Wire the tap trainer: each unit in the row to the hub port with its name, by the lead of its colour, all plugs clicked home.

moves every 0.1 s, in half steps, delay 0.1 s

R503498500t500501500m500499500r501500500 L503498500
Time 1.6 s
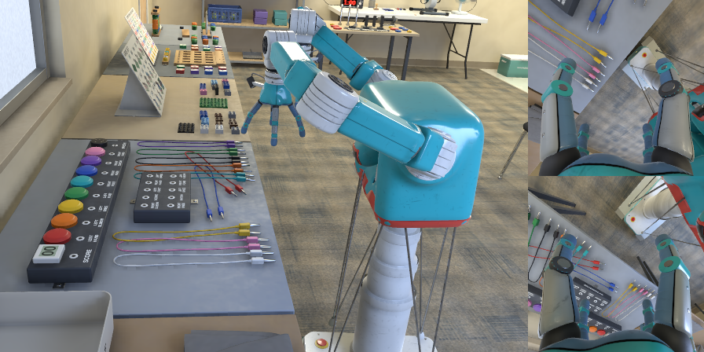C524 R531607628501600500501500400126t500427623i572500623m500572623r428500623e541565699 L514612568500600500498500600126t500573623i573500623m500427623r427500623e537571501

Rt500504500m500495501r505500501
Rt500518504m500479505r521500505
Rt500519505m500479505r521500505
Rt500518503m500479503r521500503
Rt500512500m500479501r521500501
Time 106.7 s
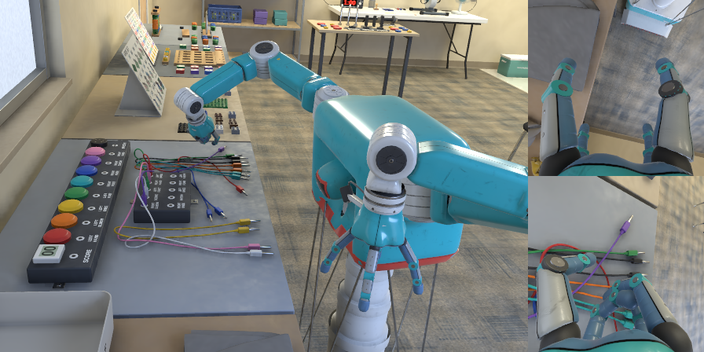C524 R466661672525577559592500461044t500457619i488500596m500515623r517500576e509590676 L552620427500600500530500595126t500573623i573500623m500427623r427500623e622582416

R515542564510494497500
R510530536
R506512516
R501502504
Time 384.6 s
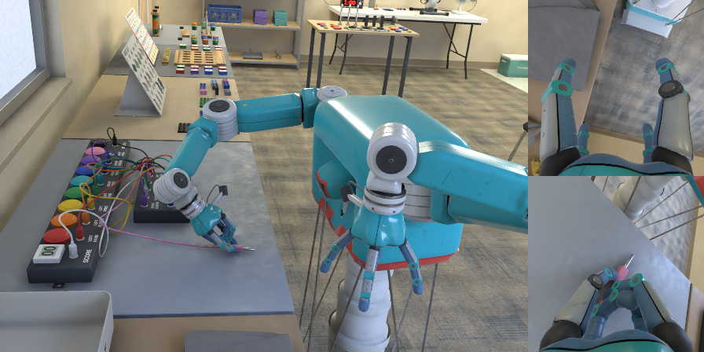C524 R494678538571571500500500400008t500493626i488500596m500514624r518500575e479618604 L552620427500600500530500596126t500573623i573500623m500427623r427500623e622582416

R503464500
R503428500e494454508
R501400502500498506500
R498390507501498510500
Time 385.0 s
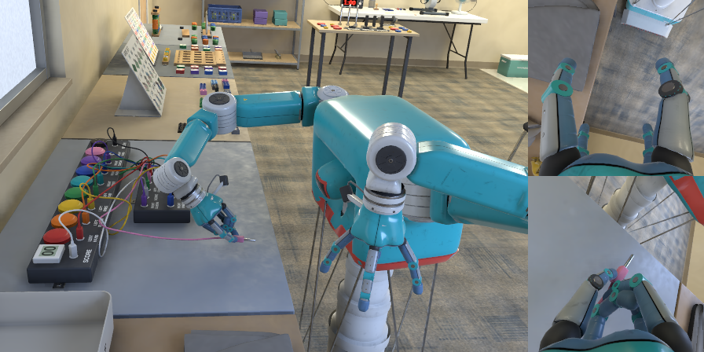C524 R494668538570571500500500400008t500493626i488500596m500514624r518500575e478613605 L552620427500600500530500596126t500573623i573500623m500427623r427500623e622582416

R485394523500498516500
R468408543500498521500e502424543
R449438564502498527500
R437464577502498530500
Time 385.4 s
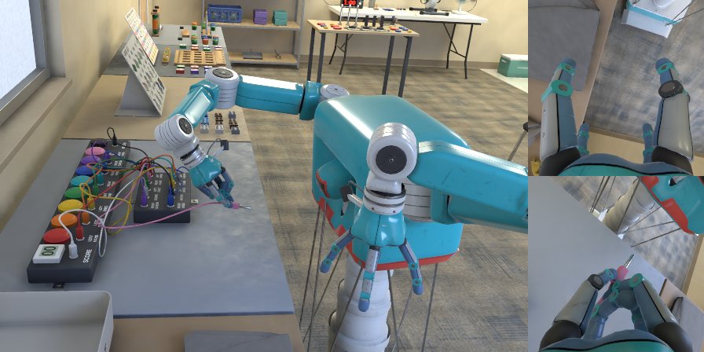C524 R488648545560580501501500400008t500493626i488500596m500514624r518500575e478598612 L552620427500600500530500596126t500573623i573500623m500427623r427500623e622582416

R432480587500498531500
R430482588500498531500e514464566
R431484585503498531500
R432484584503496531500
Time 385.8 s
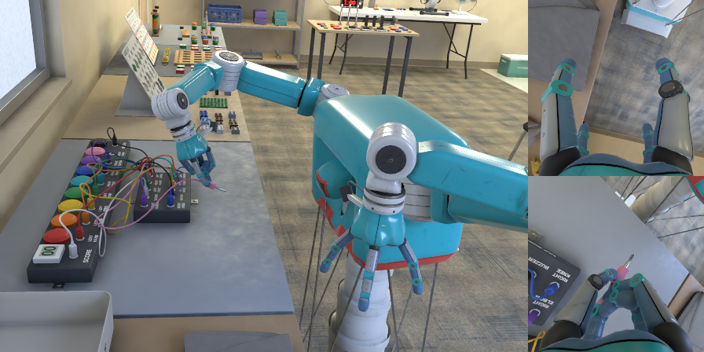C524 R473644563540592501503500400008t500493626i488500596m500514624r518500575e480589626 L552620427500600500530500595126t500573623i573500623m500427623r427500623e622582416

R432484587502496533500
R430484588502498533500
R432484587502498533500
R433486585502498533500e528486555
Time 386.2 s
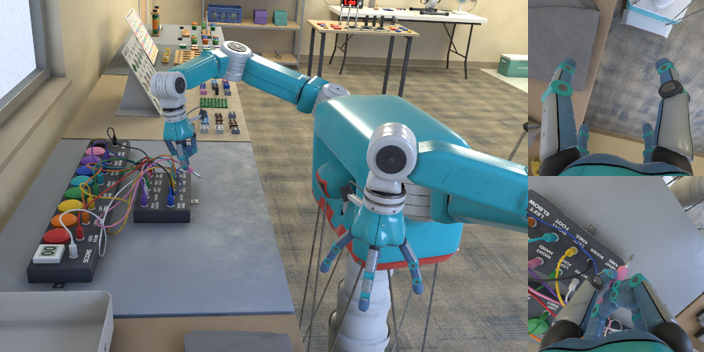C524 R456642581517598503504502400008t500493626i488500596m500514624r518500575e484585640 L552620427500600500530500596126t500573623i573500623m500427623r427500623e622582416

R433486585502498533500e529484549
R432484587503498531500
R431482585503498531500
R431486585502498533500
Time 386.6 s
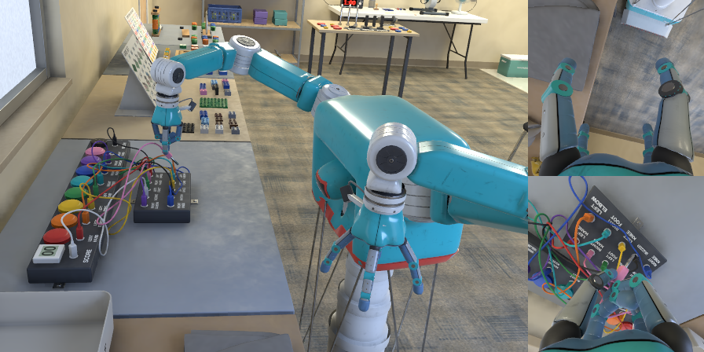C524 R441639599494600503506504400008t500493626i488500596m500514624r518500575e490582651 L552620427500600500530500596126t500573623i573500623m500427623r427500623e622582416

R432486587502498533500
R432486587502498533500
R432486587502500533500
R432486587502500533500e523504530
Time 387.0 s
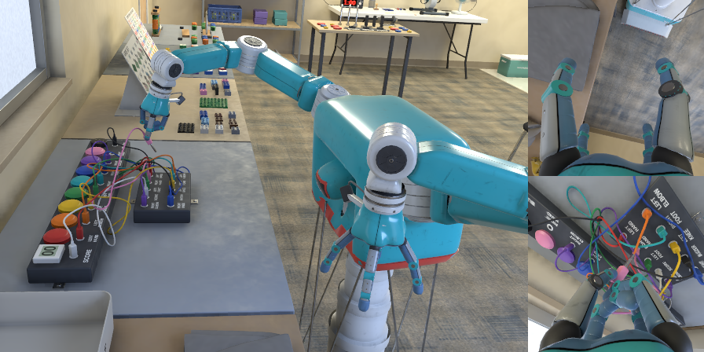C524 R424636617470595503506505400008t500493626i488500596m500515624r518500575e495584661 L552620427500600500530500595126t500573623i573500623m500427623r427500623e622582416

R433486585500498531500e522502526
R433486585502498533500
R432488587502500533500
R430488588502500533500
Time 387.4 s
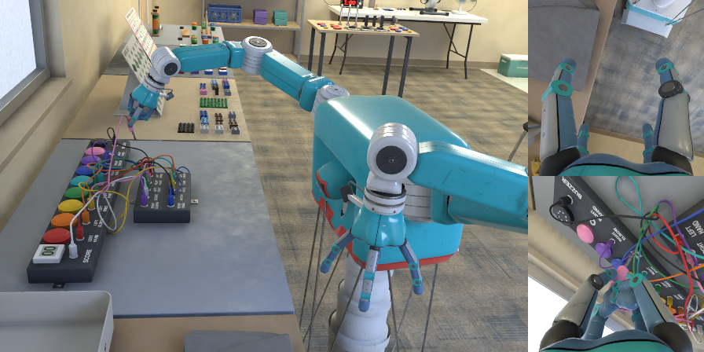C524 R408634634449586503506507400008t500494626i488500596m500515624r518500575e500585666 L552620427500600500530500595126t500573623i573500623m500427623r427500623e622582416

R432490587502500530500
R434498583501500526500
R443530569501500520500
R457564552502500514500
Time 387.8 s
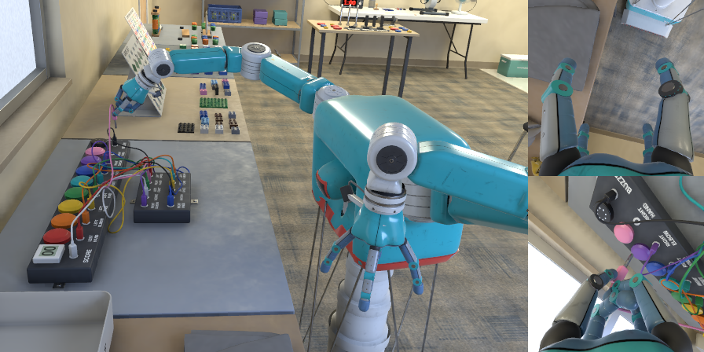C524 R393633652433574503505508400008t500494626i488500596m500515624r518500575e500590668 L552620427500600500530500596126t500573623i573500623m500427623r427500623e622582416

R478582529499500508500
R493580511e492530496
R507556502
R513530502501500502500
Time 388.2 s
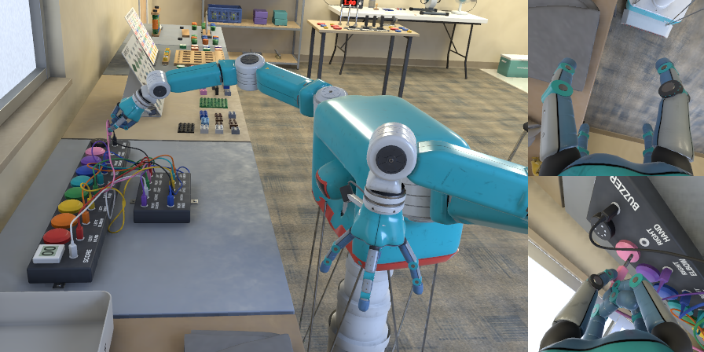C524 R388650657429570503504508400008t500494626i488500596m500515624r518500575e497598667 L552620427500600500530500596126t500573623i573500623m500427623r427500623e622582416

R514514507
R507506505
R503500503
hold
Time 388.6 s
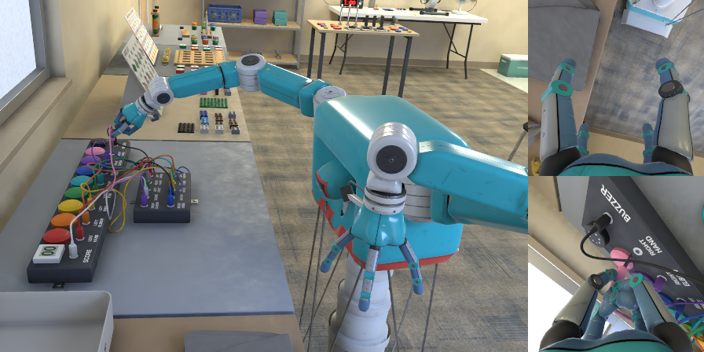C524 R390654658429570503504509401008t500494626i488500596m500515624r518500575e498599669 L552620427500600500530500596126t500573623i573500623m500427623r427500623e622582416

R503496500
hold
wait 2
R497504500493500495500
R495510497488500492500
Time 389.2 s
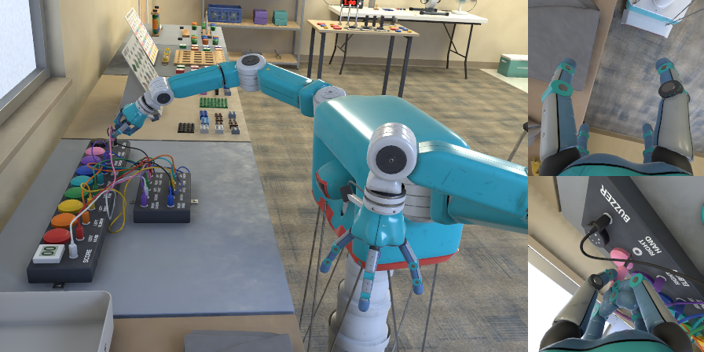C524 R390654658429570503504509401008t500494626i488500596m500515624r518500575e498599669 L552620427500600500530500595126t500573623i573500623m500427623r427500623e622582416

R496514495490500495500
R500512497
R499508498
R497508497
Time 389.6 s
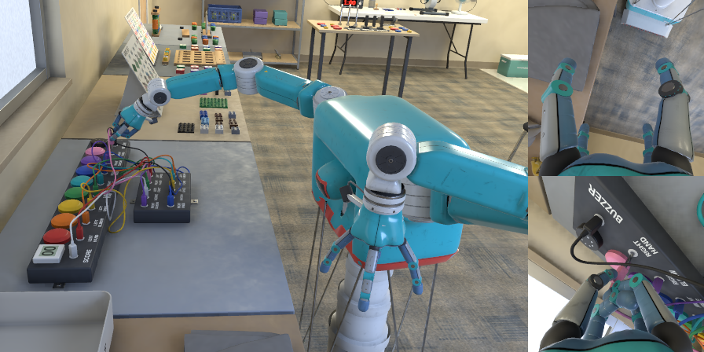C524 R389657658431573499505503400008t500494626i488500596m500515624r518500575e497601667 L552620427500600500530500595126t500573623i573500623m500427623r427500623e622582416

R499510498
R501510502
R504508502
R503504500
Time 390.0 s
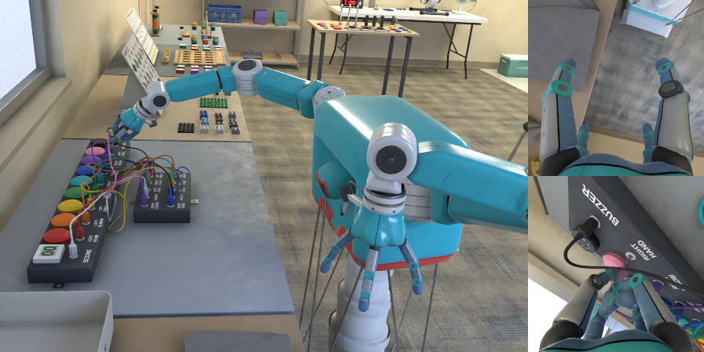C524 R389659657431573499505503400008t500494626i488500596m500515624r518500575e496603667 L552620427500600500530500596126t500573623i573500623m500427623r427500623e622582416

hold
R500500500
hold
hold
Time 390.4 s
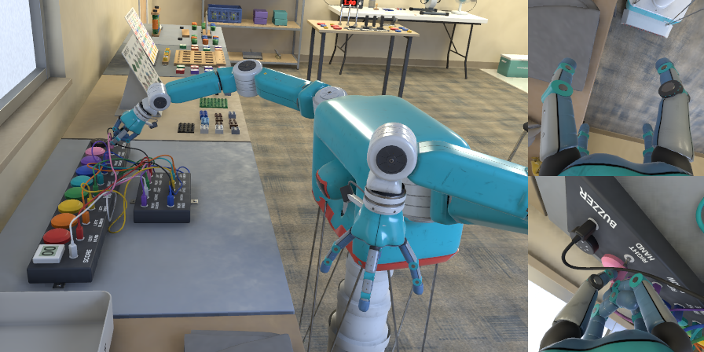C524 R389660657431572499504503400008t500494626i488500596m500515624r518500575e496603667 L552620427500600500530500596126t500573623i573500623m500427623r427500623e622582416

R504504505
R504508507
R501512504
R494518500
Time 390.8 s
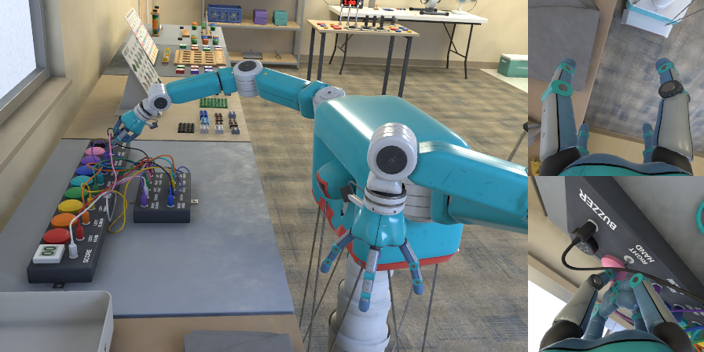C524 R389660658431572499505503400008t500494626i488500596m500515624r518500575e496603667 L552620427500600500530500596126t500573623i573500623m500427623r427500623e622582416

R494520500
R497518500
R505520503
R510524505500500497500
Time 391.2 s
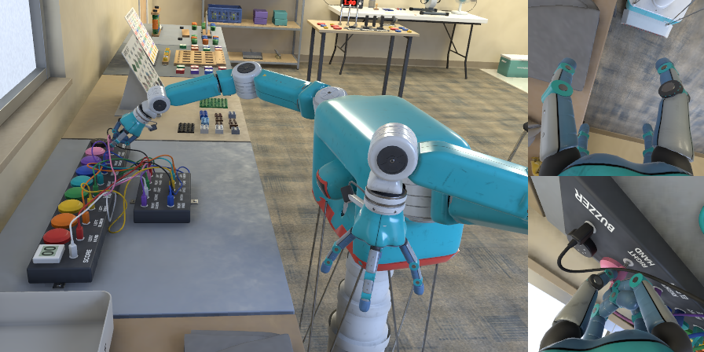C524 R389662657430572499505503400007t500494626i488500596m500515624r518500575e495605666 L552620427500600500530500596126t500573623i573500623m500427623r427500623e622582416

R508528506
R505532506
R503536503
R497540500
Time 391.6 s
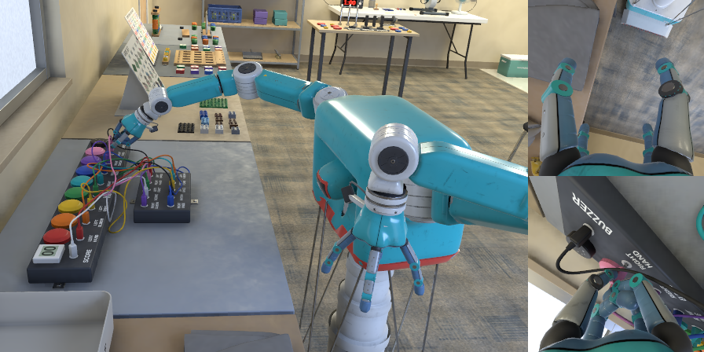C524 R389663658429571498505502400007t500494626i488500596m500515624r518500575e496605667 L553620426500600500530500596126t500573623i573500623m500427623r427500623e622582416

R498542501
R503530503
hold
R503528503
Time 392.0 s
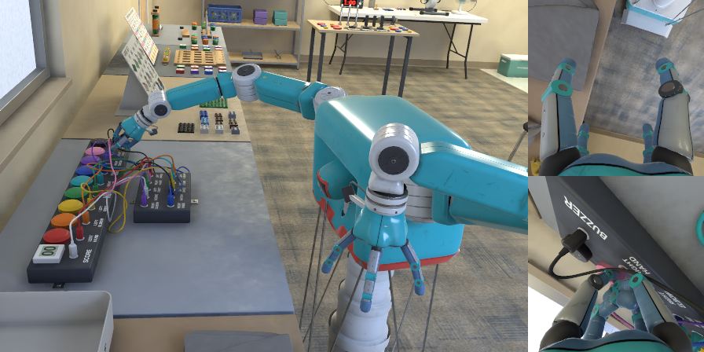C524 R389666658430571499505503400007t500494625i488500596m500515623r518500575e495607666 L553620426500600500530500596126t500573623i573500623m500427623r427500623e622582416

R503516503
R503504503
R503504503
R503504503
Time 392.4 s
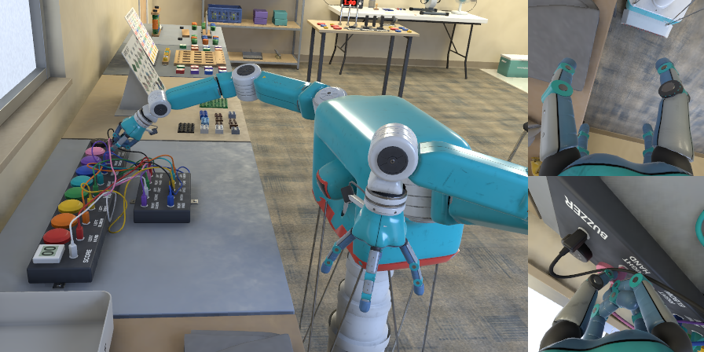C524 R389665658430572499505503400007t500494625i488500596m500515624r518500575e495606666 L552620427500600500530500596126t500573623i573500623m500427623r427500623e622582416

hold
hold
Rt500482506m500500499
Rt500477505m500500498
Rt500483502m500500497
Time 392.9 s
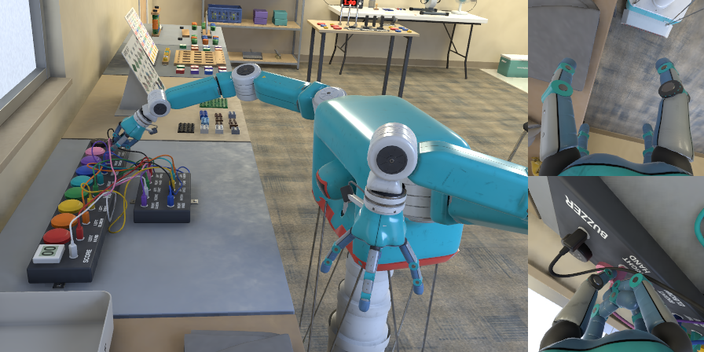C524 R389665657431572499505503400014t500488628i488500596m500515623r518500575e495606666 L552620427500600500530500596126t500573623i573500623m500427623r427500623e622582416

Rt500483500m500499497
Rt500484499m500496498
Rt500489499m500493500
Rt500497499m500491501
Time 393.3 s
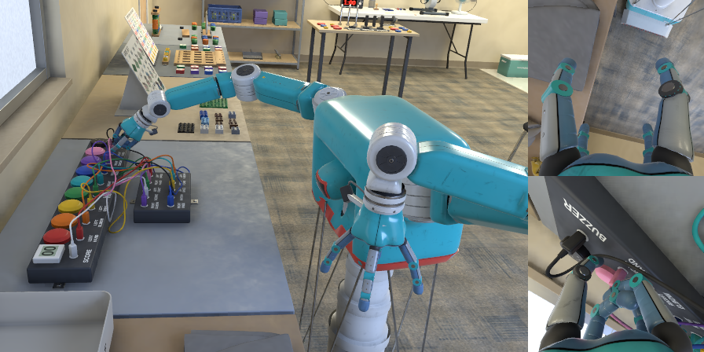C524 R389666658431573499505503400039t500465629i488500596m500517622r518500575e495607666 L552620427500600500530500595126t500573623i573500623m500427623r427500623e622582416

Rt500503498
Rt500505498m500491499
Rt500503499m500491498
Rt500499500m500491496
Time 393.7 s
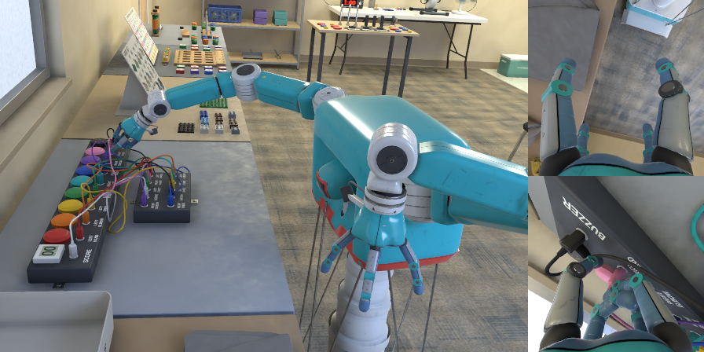C524 R389666657431573499505503400033t500468627i488500596m500515625r518500575e495606666 L552620427500600500530500595126t500573623i573500623m500427623r427500623e622582416

Rt500497501m500495496
R504496505m500500498
R524474501m500503498
R545448494t500499500m500503498e538448533
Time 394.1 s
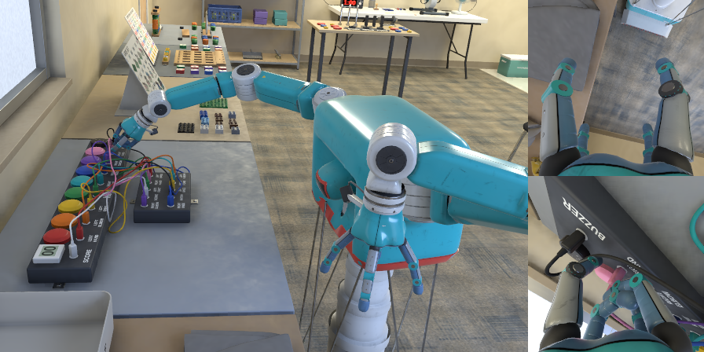C524 R390666657432573499505503400036t500466628i488500596m500516624r518500575e495606667 L552620427500600500530500596126t500573623i573500623m500427623r427500623e622582416

R556424489t500501500m500501498
R555416490t500505498m500499500
R547410494t500507497
R540406498t500507497
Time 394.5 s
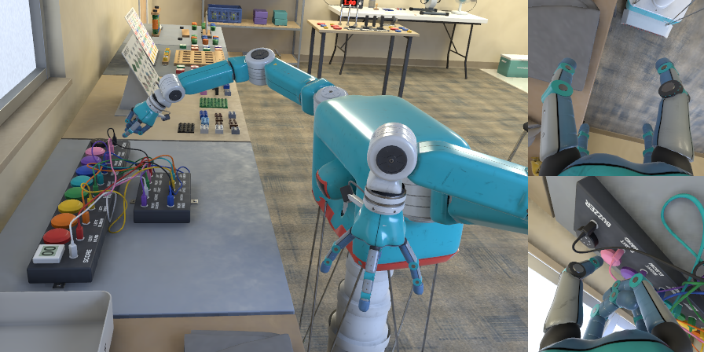C524 R401650656431573499504503400034t500469627i488500596m500516622r518500575e505595675 L552620427500600500530500596126t500573623i573500623m500427623r427500623e622582416

R544408499499500493500t500504498
R551414501500500484500t500503498
R561420504499500477500t500503498
R569424507496500474500
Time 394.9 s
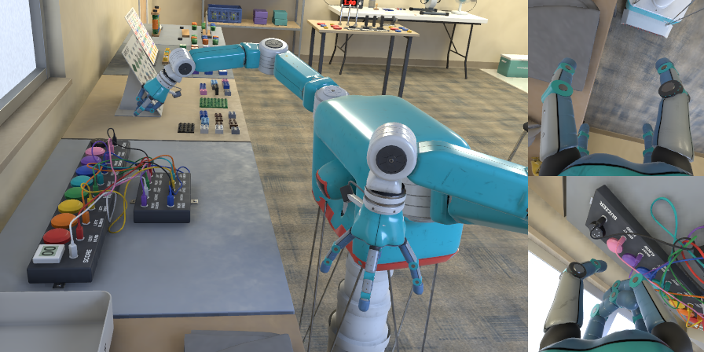C524 R411631657437577500504503400027t500475624i488500596m500515623r518500575e513588679 L552620427500600500530500596126t500573623i573500623m500427623r427500623e622582416

R573430509498500473500
R576434509498500473500
R575434508498500473500
R576436509498500473500
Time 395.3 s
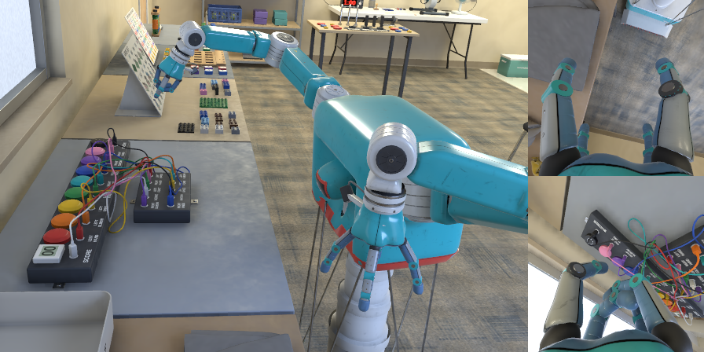C524 R427617659453588499504501400025t500476623i488500596m500515623r518500575e520583681 L552620427500600500530500596126t500573623i573500623m500427623r427500623e622582416

R570442509500500479500
R560452506498500486500
R537470503499500493500
hold
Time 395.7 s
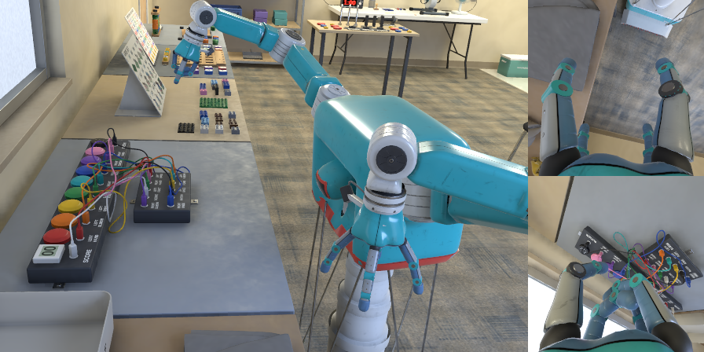C524 R441606660465594498505500400025t500476623i488500596m500515623r518500575e524580683 L552620427500600500530500596126t500573623i573500623m500427623r427500623e622582416

hold
hold
hold
R501498502
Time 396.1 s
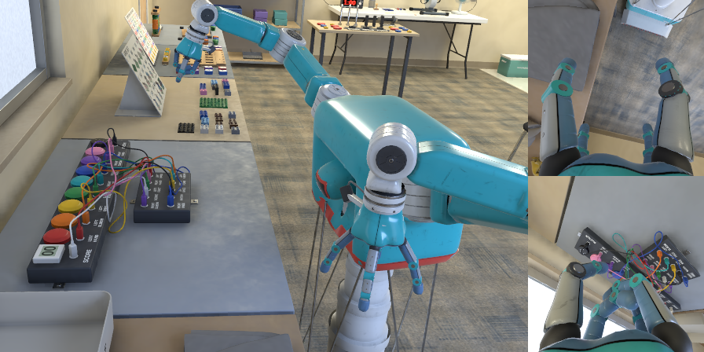C524 R441606660465594498505500400025t500476623i488500596m500515623r518500575e525580683 L552620427500600500530500595126t500573623i573500623m500427623r427500623e622582416

hold
hold
hold
hold
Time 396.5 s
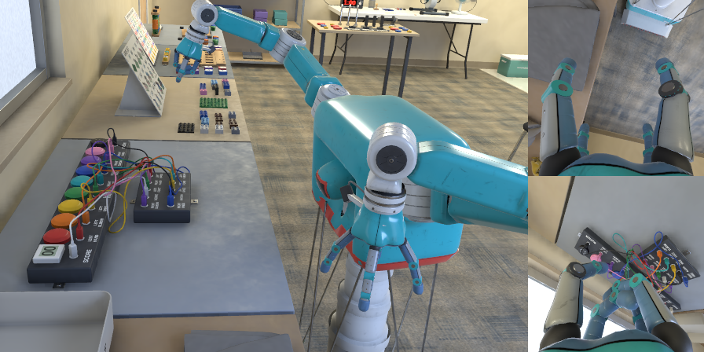C524 R441606661466594498505500400025t500476623i488500596m500515623r518500575e525580683 L552620427500600500530500596126t500573623i573500623m500427623r427500623e622582416

hold
hold
hold
hold
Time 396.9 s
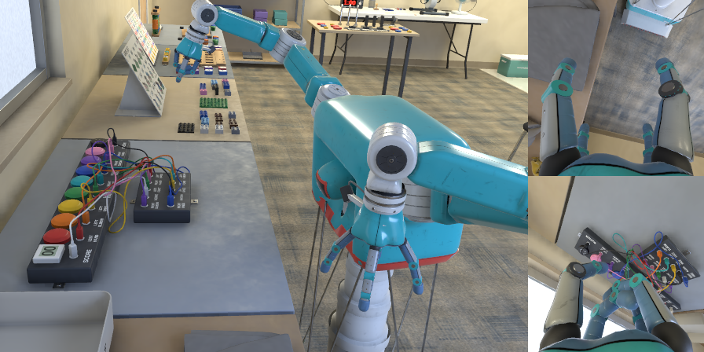C524 R441606661465594498505500400025t500476623i488500596m500515623r518500575e525580683 L552620427500600500530500596126t500573623i573500623m500427623r427500623e622582416

done
